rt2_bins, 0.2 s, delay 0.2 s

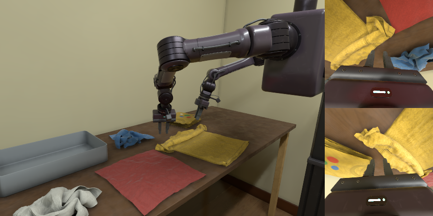R 584 -112 888, 18 24 -95, -78 63 1, 24. L 543 222 887, 24 -20 -95, 59 80 -2, 24. Base. Camera -195 935 1271, 70 -67 -25, -69 -73 2

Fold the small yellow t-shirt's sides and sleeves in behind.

0 126 141 128 127 127 115 199 129 118 128 129 128 141 198 128 128 128
